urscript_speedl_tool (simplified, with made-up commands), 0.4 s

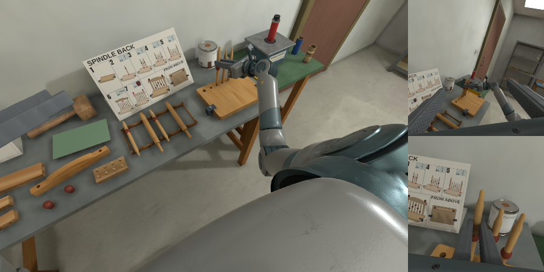R 70 538 783, -63 34 69, 74 0 67, 13. L -279 249 253, 58 7 81, 75 -44 -50, 128. Base. Camera 706, 0 83 56, 100 0 0

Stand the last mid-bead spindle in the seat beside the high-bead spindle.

right: speedl(in_tool([-0.059, -0.001, 0.020, 0.00, 0.01, -0.01]), a=5)
right: rq_move(255)
left: speedl(in_tool([0.000, 0.000, 0.000, 0.00, 0.00, 0.00]), a=5)
left: rq_move(0)
set_base([0.000, 0.000, 0.000])
